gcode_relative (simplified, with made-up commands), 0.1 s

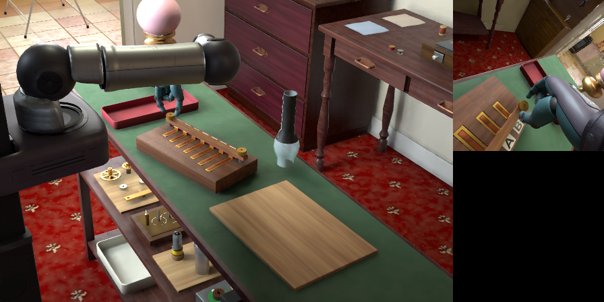R 496 291 95, 0 -1 -100, -42 91 -1, 19, tips 15 23 124, 16 71 125, 7 43 72, -10 41 61, -21 39 56. Base. Camera -311 -1161 940, 49 71 -51, 83 -56 2

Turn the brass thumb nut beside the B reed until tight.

G91 G1 X0.5 Y-0.4 Z-0.2 A-0.1 B0.2 C10.1 S18.9
M100 (ring) 0.1 -0.2 1.3
